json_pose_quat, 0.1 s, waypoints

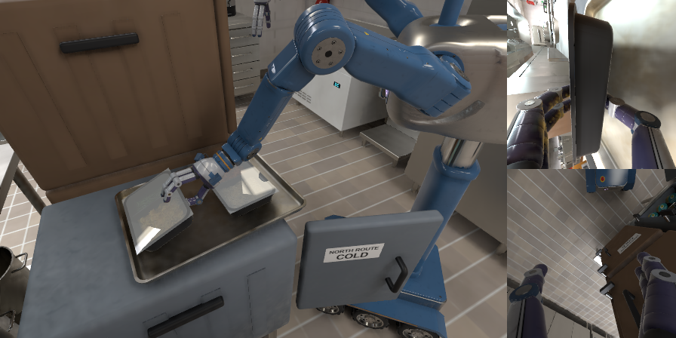R 669 -225 1211, 2 0 -100, 0 100 0, 126, tips 0 -75 146, 12 74 147, -12 74 147. L 656 541 962, 58 69 -42, -27 -33 -91, 34, tips 0 21 145, 12 -30 146, -12 -30 146. Camera 273 940 1466, 29 -72 -63, -94 -34 -4
{"right": {"position": [0.669, -0.225, 1.211], "rotation": [0.009, 0.000, 1.000, -0.001], "gripper": 0.126, "thumb": [0.000, -0.075, 0.146], "index": [0.012, 0.074, 0.147], "middle": [-0.012, 0.074, 0.147]}, "left": {"position": [0.656, 0.541, 0.962], "rotation": [0.505, -0.793, 0.287, -0.185], "gripper": 0.034, "thumb": [0.000, 0.021, 0.145], "index": [0.012, -0.030, 0.146], "middle": [-0.012, -0.030, 0.146]}}

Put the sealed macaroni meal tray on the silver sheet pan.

{"right": {"rotation": [0.004, 0.000, 1.000, 0.000]}, "left": {"position": [0.657, 0.541, 0.962], "rotation": [0.501, -0.797, 0.286, -0.180], "gripper": 0.020, "thumb": [0.000, 0.003, 0.138], "index": [0.012, -0.015, 0.142], "middle": [-0.012, -0.015, 0.142]}}
